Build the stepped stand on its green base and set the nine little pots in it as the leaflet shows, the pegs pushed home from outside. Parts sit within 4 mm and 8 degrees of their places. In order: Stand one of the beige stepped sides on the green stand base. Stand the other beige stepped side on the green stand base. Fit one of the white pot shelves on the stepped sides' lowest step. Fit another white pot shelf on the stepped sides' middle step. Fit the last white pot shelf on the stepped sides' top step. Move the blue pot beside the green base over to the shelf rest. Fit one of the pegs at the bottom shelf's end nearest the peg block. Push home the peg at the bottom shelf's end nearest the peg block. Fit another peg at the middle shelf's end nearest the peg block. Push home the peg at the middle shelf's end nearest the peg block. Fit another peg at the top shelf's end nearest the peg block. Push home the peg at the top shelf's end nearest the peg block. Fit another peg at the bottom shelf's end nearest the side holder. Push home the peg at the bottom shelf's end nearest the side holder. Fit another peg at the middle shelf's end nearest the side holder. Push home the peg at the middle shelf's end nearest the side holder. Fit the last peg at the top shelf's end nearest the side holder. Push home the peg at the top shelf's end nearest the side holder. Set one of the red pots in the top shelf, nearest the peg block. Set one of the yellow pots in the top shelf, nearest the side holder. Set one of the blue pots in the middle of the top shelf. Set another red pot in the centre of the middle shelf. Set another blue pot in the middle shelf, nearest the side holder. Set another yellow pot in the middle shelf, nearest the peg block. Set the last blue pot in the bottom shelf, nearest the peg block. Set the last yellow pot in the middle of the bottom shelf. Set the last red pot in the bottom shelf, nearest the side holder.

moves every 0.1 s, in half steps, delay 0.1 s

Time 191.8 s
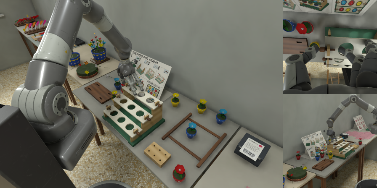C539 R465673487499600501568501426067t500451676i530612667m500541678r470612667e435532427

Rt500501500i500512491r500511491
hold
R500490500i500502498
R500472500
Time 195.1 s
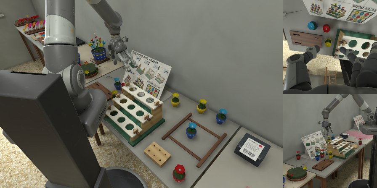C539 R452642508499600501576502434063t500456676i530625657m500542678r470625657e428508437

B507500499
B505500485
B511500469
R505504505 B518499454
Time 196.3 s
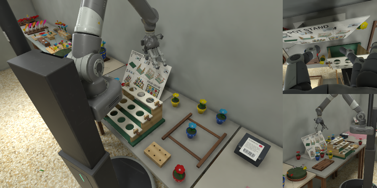C539 R508642513499600501549502413063t500456676i530625657m500542678r470625657e462508454

R494500502
hold
hold
hold
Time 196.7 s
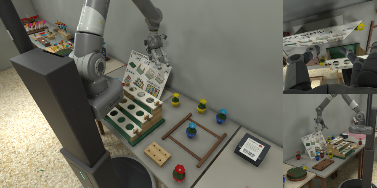C539 R511642513499600502547502412063t500456676i530625657m500542678r470625657e464508455

hold
hold
hold
hold
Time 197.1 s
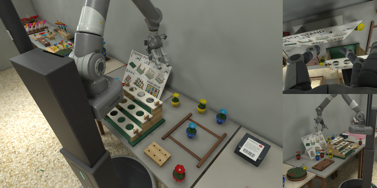C539 R511642513499600502547502412063t500456676i530625657m500542678r470625657e464508455

R490500509500486500500
R479500520502472499500
R471500529501460498500
R466498534501450498500
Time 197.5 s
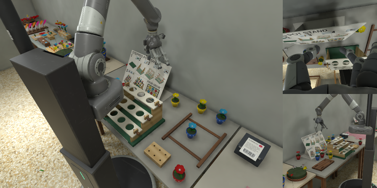C539 R509642515499600502556502417063t500456676i530625657m500542678r470625657e464508455

R463498537501446498500
R465500537503448497500
R465500537503448497500
R463498537501448498500
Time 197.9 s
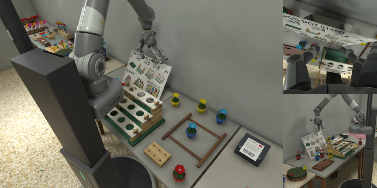C539 R501642523500600503584501446063t500456676i530625657m500542678r470625657e463508457

R463498537501448496500
R463500537501448496500
R463500537501448498500
R463500537501448498500
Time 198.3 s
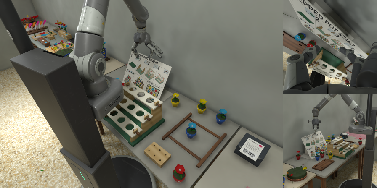C539 R493642532502600504599499484063t500456676i530625657m500542678r470625657e462510459

R462500535501448496500
R463498537501448496500
R463498537501448496500
R464500535501448496500
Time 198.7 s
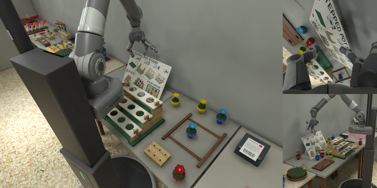C539 R484642540503600505597496525063t500456676i530625657m500542678r470625657e461512461

R464500535501448496500
R465500537501448496500
R463500537501448496500
R465500539500448494500
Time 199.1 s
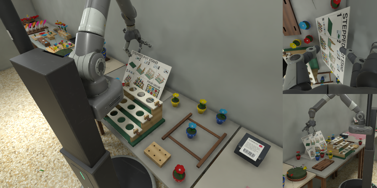C539 R476642548504600507578493562063t500456676i530625657m500542678r470625657e461514465

R468500540498448494500
R468500542499448496500
R471500545500448494500
R475500546500448494500
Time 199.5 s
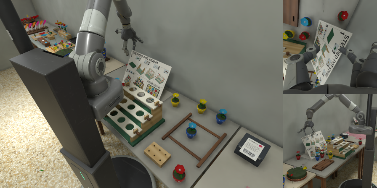C539 R469642557505600508546491588063t500456676i530625657m500542678r470625657e460519469

R476500548498448494500
R479502551498448494500
R479502551500448494500
R481502551500448494500
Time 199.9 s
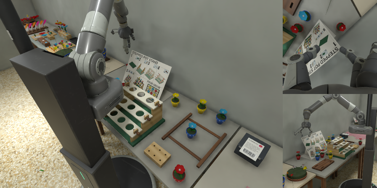C539 R463642569506599509507491599063t500456676i530625657m500542678r470625657e460526476

R479502551498448494500
R479504551498448492500
R477506552500448492500
R479508551500448492500
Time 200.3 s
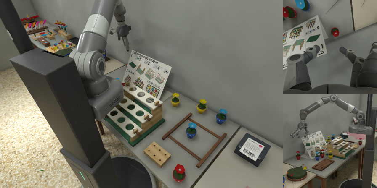C539 R459643580507599510466493594063t500456676i530625657m500542678r470625657e459535482

R481516551500448492500
R481530551498450492500
R482558547498456494500
R485584537500464494500
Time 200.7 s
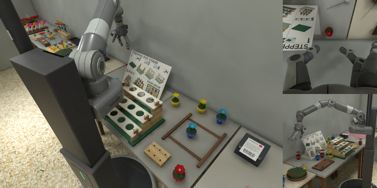C539 R454646592509599512432497573063t500456676i530625657m500542678r470625657e455548490

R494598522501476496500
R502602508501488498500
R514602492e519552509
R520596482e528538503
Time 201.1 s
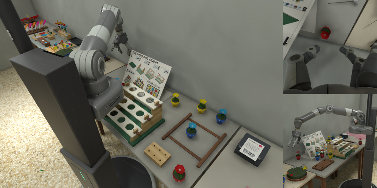C539 R453667597509599512419501558063t500456676i530625657m500542678r470625657e453566496

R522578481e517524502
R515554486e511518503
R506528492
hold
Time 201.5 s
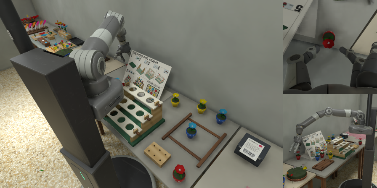C539 R456684594509599513419500558063t500456676i530625657m500542678r470625657e457573496

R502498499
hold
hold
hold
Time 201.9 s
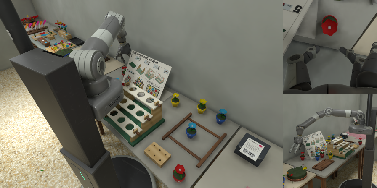C539 R457686593509599513419500558063t500456676i530625657m500542678r470625657e457573496

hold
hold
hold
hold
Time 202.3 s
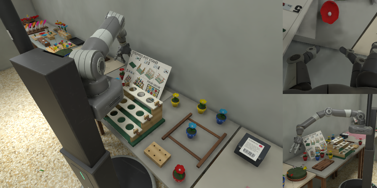C539 R457686593509599513419500558063t500456676i530625657m500542678r470625657e457573496

hold
R495478505
R489454511
R483440515
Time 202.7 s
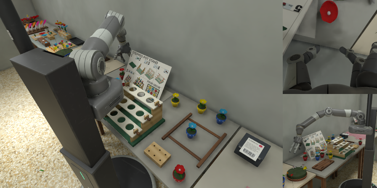C539 R456682594509599513419500558063t500456676i530625657m500542678r470625657e457572496

R483438513
R485430513
R486422510
R490412494
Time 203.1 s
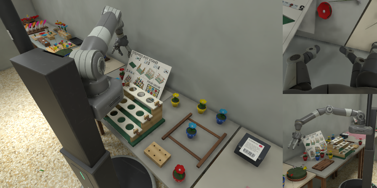C539 R452667597509599513419500558063t500456676i530625657m500542678r470625657e454566496

R495410474
R499426451
R497446428
R497466414
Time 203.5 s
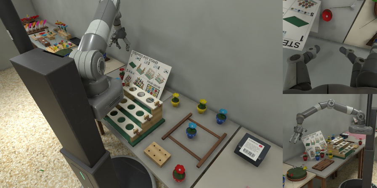C539 R451650590509599514419500558063t500456676i530625657m500542678r470625657e455549490

R494482404
R494494398
R494500398
R494502398e515442448
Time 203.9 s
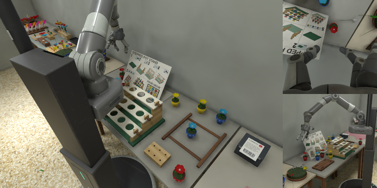C539 R450646568510599514419500558063t500456676i530625657m500542678r470625657e459528478

R496504397e510446447
R496506397
R494506398
R495504400
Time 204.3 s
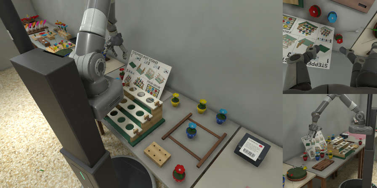C539 R449647545509599514419500558063t500456676i530625657m500542678r470625657e460515465

R496504402
R495504416
R497504438
R499502467
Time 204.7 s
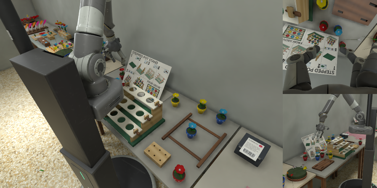C539 R448648525509599514419500558063t500456676i530625657m500542678r470625657e458506454

hold
R500500500
hold
hold
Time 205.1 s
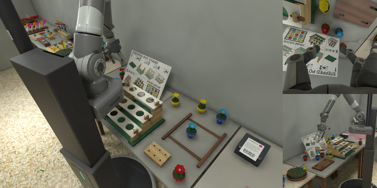C539 R448648523509599513419500558063t500456676i530625657m500542678r470625657e457504452

B500500498
B499500493
B498500487
B498500481
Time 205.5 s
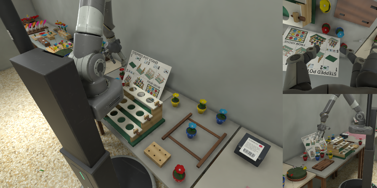C539 R449648522510599513419500559063t500456676i530625657m500542678r470625657e458504452

B497500475
B497500469
R502500499 B496500464
B495500460
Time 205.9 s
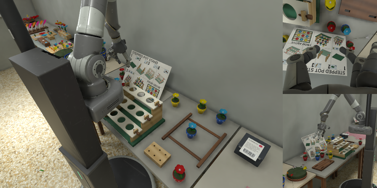C539 R460648519511599512425500566063t500456676i530625657m500542678r470625657e462504449

B495500455
B494500450
R502500499 B494500445
B493500440
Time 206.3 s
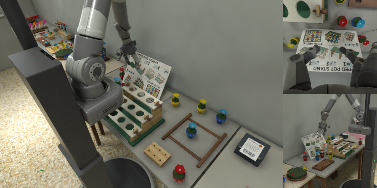C539 R477649512512599510435500576063t500456676i530625657m500542678r470625657e468504442

B493500436
B492501433
B492501430
B491501427
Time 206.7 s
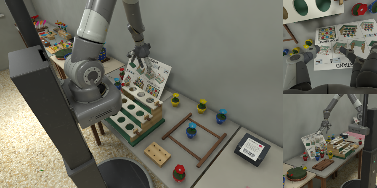C539 R499649497514599508452500588063t500456676i530625657m500542678r470625657e476504431

B491501425
B491501422
B491501420
B491501419
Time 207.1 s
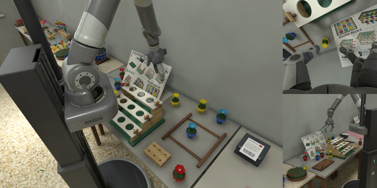C539 R520648475515599504474500597063t500456676i530625657m500542678r470625657e483504417

B491501418
B490501417
B490501417
R499500498 B491501417
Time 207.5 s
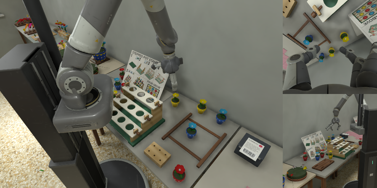C539 R537649446516599500499500600063t500456676i530625657m500542678r470625657e485504400

B491501418
B491501419
B491501420
B491501421
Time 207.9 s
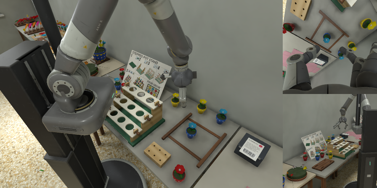C539 R545649414515599496525500597063t500456676i530625657m500542678r470625657e484504382

B491501424
B492501427
B492501429
B492501432
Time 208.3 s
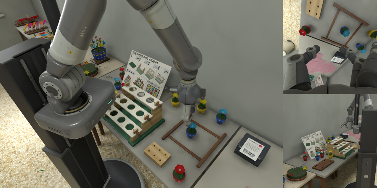C539 R546649384514599493547500588063t500456676i530625657m500542678r470625657e478504367

R500498500 B493501436
B493501440
R501500502 B494501445
B494501449
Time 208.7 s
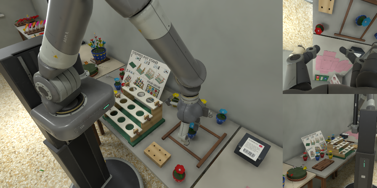C539 R541648359512599490563500577063t500456676i530625657m500542678r470625657e471504355

B495501453
B495501458
B496501464
B497501469
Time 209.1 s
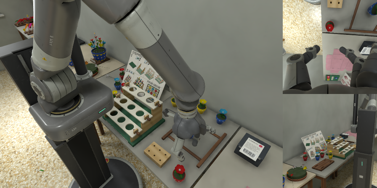C539 R534648342511599488573500568063t500456676i530625657m500542678r470625657e464504348

R501500502 B498501474
B498501479
B498501485
R501498502 B499501491
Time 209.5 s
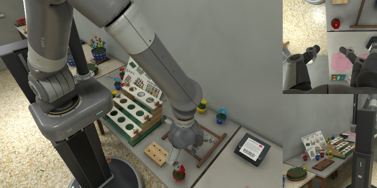C539 R530649334510599488578500562063t500456676i530625657m500542678r470625657e460504344

B500501498
B498501506
B493501517
B488500530
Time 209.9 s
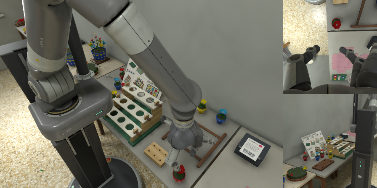C539 R529649335510599488578500562063t500456676i530625657m500542678r470625657e459504344

R499498504500500500500 B483500544
B479500554
R499500502 B475499564
B473498573
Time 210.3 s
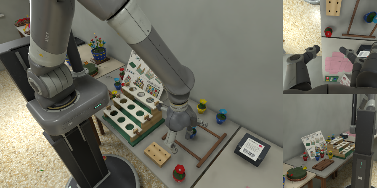C539 R529648356511599489570500571063t500456676i530625657m500542678r470625657e458504355

B470498579
R501500502 B468498582
B467497585
B467497586
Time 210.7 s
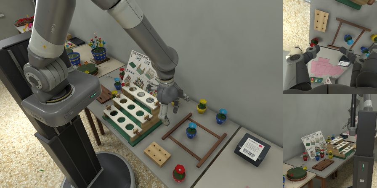C539 R523649394513599492553500585063t500456676i530625657m500542678r470625657e454504376

B467497583
B468497579
B471497574
B473497567
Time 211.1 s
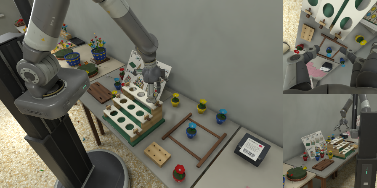C539 R508648431515599495532500595063t500456676i530625657m500542678r470625657e445504398

R501500498 B476497558
B480498547
B485498535
R503500495 B489498524
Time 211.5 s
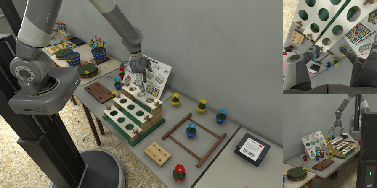C539 R492648455516599497515500599063t500456676i530625657m500542678r470625657e435504413

B494498513
R501500498
hold
hold
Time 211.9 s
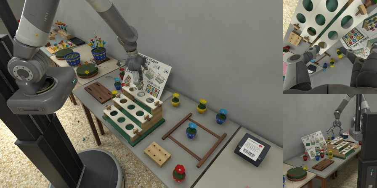C539 R488648459516599498512500599063t500456676i530625657m500542678r470625657e431504417

hold
hold
R493500527499498498500 B500500500
R484500556501496496500
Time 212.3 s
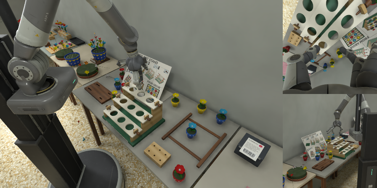C539 R488648459516599498512500599063t500456676i530625657m500542678r470625657e431504416

R475500582500496494500
R469500598500496492500
R470500602502494491500
R471500604502494491500
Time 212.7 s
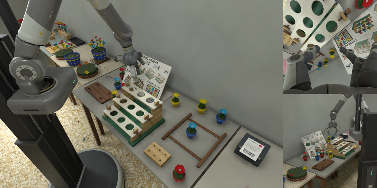C539 R483648478521598499508499600063t500456676i530625657m500542678r470625657e430505426

R471500604500494492500
R471500604502494491500
R469500604502494491500
R470500602501496489500
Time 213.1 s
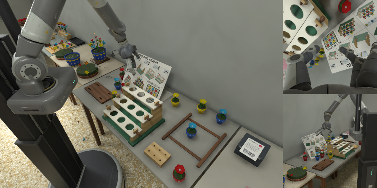C539 R476649502527596500504498600063t500456676i530625657m500542678r470625657e428508440

R470500602501496489500
R470500602502494491500
R470500602500494492500
R470500602500494492500
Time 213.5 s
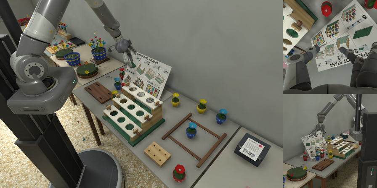C539 R470649525533594501501498600063t500456676i530625657m500542678r470625657e424514455

R471500604502494491500
R471502604501494489500
R470504602501494489500
R470506602502494491500
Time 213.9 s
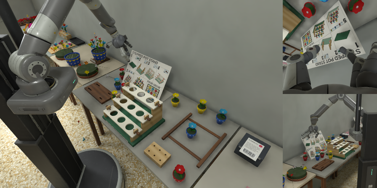C539 R463649548540592502496499600063t500456676i530625657m500542678r470625657e420523469

R472516599502494491500
R471526597499494490500
R471536597499494490500
R474546592502496491500
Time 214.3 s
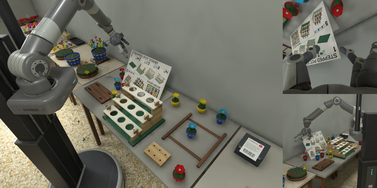C539 R457653571545589503492500600063t500456676i530625657m500542678r470625657e414537483

R479566574502496493500
R486584554503496495500e485598542
R492598531501496496500e493594529
R496600516
